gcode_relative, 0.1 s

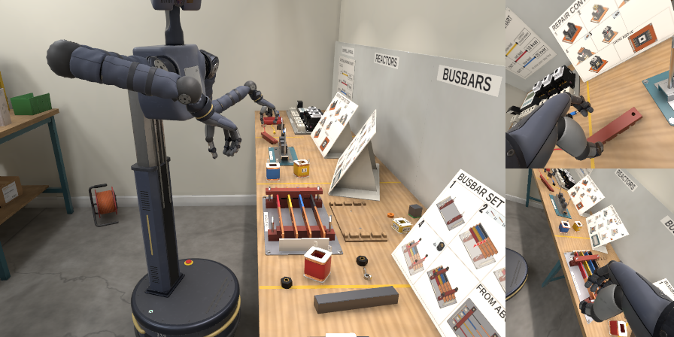R 371 -370 1122, 1 0 -100, 54 84 0, 25, tips 15 27 125, 21 67 125, 4 67 125, -13 67 121, -28 69 109. L 251 666 967, 0 -1 -100, -84 -55 1, 58, tips 15 -10 124, 24 -83 126, 6 -83 125, -10 -40 66, -21 -39 59. Base. Camera 765 -1333 1464, -27 89 -36, 96 29 -1

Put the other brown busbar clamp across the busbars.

T2 G91 G1 X0.2 Y0.8 Z-12.7 A0.0 B0.0 C0.0 S58.6
